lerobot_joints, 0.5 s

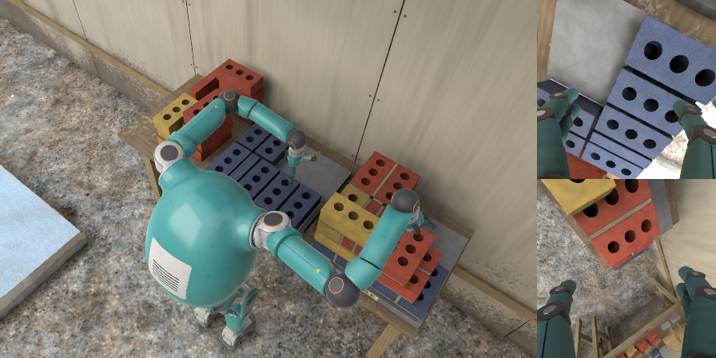R joints 101 134 -60 105 -79 97 -155, 308 -596 466, 26 -26 -93, 85 -39 35, 126, tips 0 -75 146, 12 74 147, -12 74 147. L joints 116 28 -83 93 -91 85 -68, 457 -57 228, 16 6 -99, -91 -38 -17, 121, tips 0 70 145, 12 -68 147, -12 -68 147. Torso joints 437. Base. Camera -550 -620 1704, 49 34 -80, 60 -80 4
{"right_j1.pos": 101.2, "right_j2.pos": 133.7, "right_j3.pos": -60.2, "right_j4.pos": 105.0, "right_j5.pos": -78.5, "right_j6.pos": 97.0, "right_j7.pos": -154.9, "right_grip.pos": 100, "right_thumb_x.pos": 0.0, "right_thumb_y.pos": -74.9, "right_thumb_z.pos": 145.6, "right_index_x.pos": 11.5, "right_index_y.pos": 73.6, "right_index_z.pos": 146.7, "right_middle_x.pos": -11.5, "right_middle_y.pos": 73.6, "right_middle_z.pos": 146.7, "left_j1.pos": 115.7, "left_j2.pos": 28.3, "left_j3.pos": -82.7, "left_j4.pos": 93.3, "left_j5.pos": -90.5, "left_j6.pos": 85.3, "left_j7.pos": -67.6, "left_grip.pos": 96, "left_thumb_x.pos": 0.0, "left_thumb_y.pos": 69.8, "left_thumb_z.pos": 145.5, "left_index_x.pos": 11.5, "left_index_y.pos": -68.3, "left_index_z.pos": 146.8, "left_middle_x.pos": -11.5, "left_middle_y.pos": -68.2, "left_middle_z.pos": 146.8, "t1.pos": 437.1, "forward.pos": 0.0, "left.pos": 0.0, "turn_left.pos": 0.0}

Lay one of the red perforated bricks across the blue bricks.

{"right_j1.pos": 101.2, "right_j2.pos": 133.7, "right_j3.pos": -60.1, "right_j4.pos": 105.0, "right_j5.pos": -78.5, "right_j6.pos": 97.1, "right_j7.pos": -154.8, "right_grip.pos": 100, "right_thumb_x.pos": 0.0, "right_thumb_y.pos": -74.9, "right_thumb_z.pos": 145.6, "right_index_x.pos": 11.5, "right_index_y.pos": 73.6, "right_index_z.pos": 146.8, "right_middle_x.pos": -11.5, "right_middle_y.pos": 73.6, "right_middle_z.pos": 146.8, "left_j1.pos": 117.5, "left_j2.pos": 47.1, "left_j3.pos": -78.2, "left_j4.pos": 101.2, "left_j5.pos": -79.6, "left_j6.pos": 90.4, "left_j7.pos": -65.3, "left_grip.pos": 96, "left_thumb_x.pos": 0.0, "left_thumb_y.pos": 69.7, "left_thumb_z.pos": 145.5, "left_index_x.pos": 11.5, "left_index_y.pos": -68.2, "left_index_z.pos": 146.9, "left_middle_x.pos": -11.5, "left_middle_y.pos": -68.1, "left_middle_z.pos": 146.9, "t1.pos": 437.1, "forward.pos": 0.0, "left.pos": -0.1, "turn_left.pos": 0.0}
